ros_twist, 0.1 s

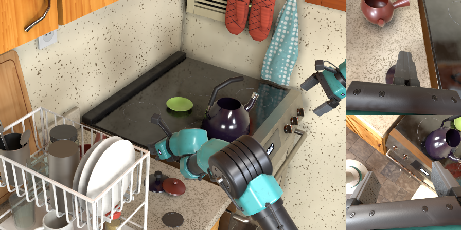R 518 -273 322, 50 41 -76, 84 -43 32, 94. L 812 122 130, 82 10 -56, 12 -99 0, 0. Camera -159 981 1092, 61 -58 -54, -66 -75 6

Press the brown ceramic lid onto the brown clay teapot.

right_twist: {linear: {x: -0.001, y: 0.000, z: 0.000}, angular: {x: 0.00, y: 0.00, z: 0.00}}
right_gripper: {position: 0.094}
left_twist: {linear: {x: -0.027, y: -0.014, z: -0.013}, angular: {x: 0.03, y: -0.04, z: -0.01}}
left_gripper: {position: 0.000}
